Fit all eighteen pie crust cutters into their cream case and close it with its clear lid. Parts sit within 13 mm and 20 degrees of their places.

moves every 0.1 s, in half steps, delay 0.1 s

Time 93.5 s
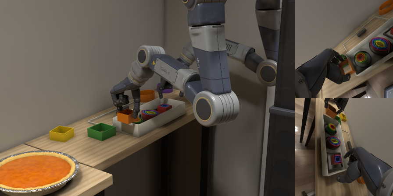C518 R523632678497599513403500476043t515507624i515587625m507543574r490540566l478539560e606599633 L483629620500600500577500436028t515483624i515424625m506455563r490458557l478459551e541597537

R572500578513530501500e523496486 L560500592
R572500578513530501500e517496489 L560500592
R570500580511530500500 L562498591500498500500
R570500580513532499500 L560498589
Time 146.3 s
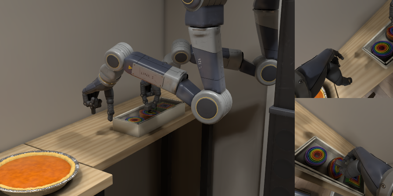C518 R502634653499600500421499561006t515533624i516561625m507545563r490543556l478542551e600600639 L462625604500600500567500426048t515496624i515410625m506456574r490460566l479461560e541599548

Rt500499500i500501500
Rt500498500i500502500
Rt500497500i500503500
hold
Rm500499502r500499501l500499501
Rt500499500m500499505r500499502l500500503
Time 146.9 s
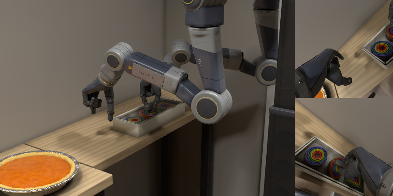C518 R502634652499600500421499561011t515529624i516565626m507545563r490543556l478542551e600600639 L462625604500600500567500426048t515496624i515410625m506456574r490460566l479461560e541599548

R503494500m500498507r500498506l500499504
R503474500i499500500m500498505r500499504l501498506
R504452501m500499504
R511430506r500498503l500500502
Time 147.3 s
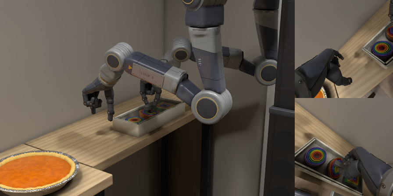C518 R502630653499600500421499561010t515529624i515565626m507542570r490541561l478540557e600600639 L462625604500600500567500426048t515496624i515410625m506456574r490460566l479461560e541599548

R520418514m499500502r500498503l500500502
R534420528m499500502r500499503
R546432538m500501502
R553458543r500501501l501499501
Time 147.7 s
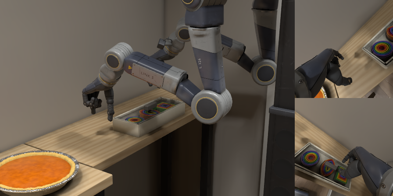C518 R507614657499600500421499561010t515529624i515566626m506542573r490539564l478540559e598600640 L462625604500600500567500426048t515496624i515410625m506456574r490460566l479461560e541599548

R553482543m500501501r500501501
R549496538r500501501
R541498533
R528500523
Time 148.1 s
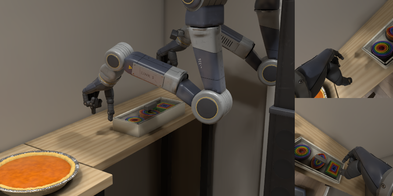C518 R518610666499600500421499561011t515529624i515565626m506543574r490540566l479539560e604599637 L462625604500600500567500426048t515496624i515410625m506456574r490460566l479461560e541599548

R517500514
R508500506
hold
hold
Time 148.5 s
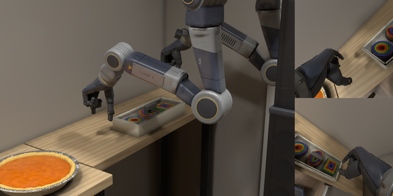C518 R521610669499600500421499561011t515529624i515565626m506543574r490540566l479539560e607599636 L462625604500600500567500426048t515496624i515410625m506456574r490460566l479461560e541599548

hold
hold
hold
hold
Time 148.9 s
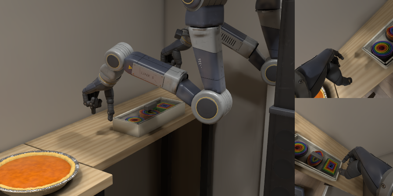C518 R521610669499600500421499561011t515529624i515565626m506543574r490540566l479539560e607599636 L462625604500600500567500426048t515496624i515410625m506456574r490460566l479461560e541599548

hold
hold
hold
hold
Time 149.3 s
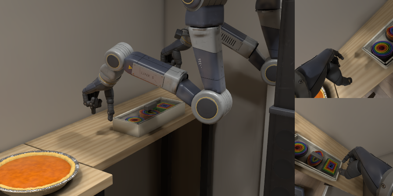C518 R520610669499600500421499561011t515529624i515565626m506543574r490540566l479539560e607599636 L462625604500600500567500426048t515496624i515410625m506456574r490460566l479461560e541599548

done
